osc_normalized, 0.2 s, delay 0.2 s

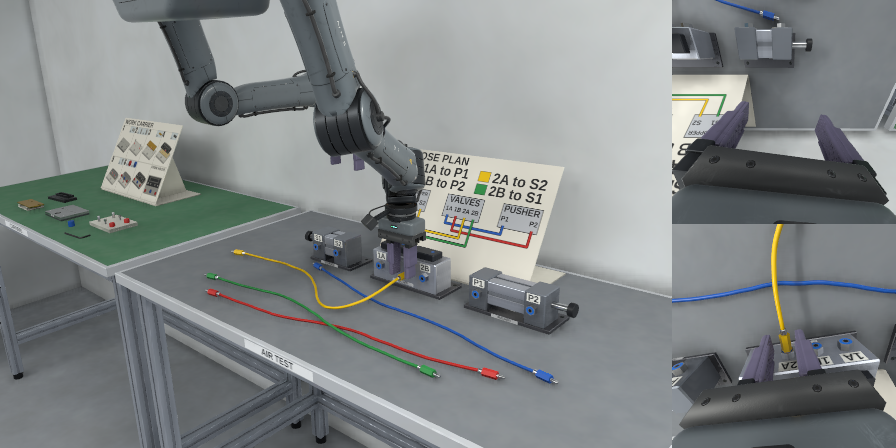R 394 -73 61, 1 1 -100, -19 98 0, 31. L 490 255 239, 0 0 -100, 0 100 0, 94. Base. Camera -451 -1077 591, 53 79 -30, 82 -57 -5

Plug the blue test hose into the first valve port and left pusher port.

[-0.025, -0.236, 0.065, 0.003, -0.009, -0.166, 0.33, 0.000, 0.000, 0.000, 0.000, 0.000, 0.000, -1.00, 0.000, 0.000, 0.000]
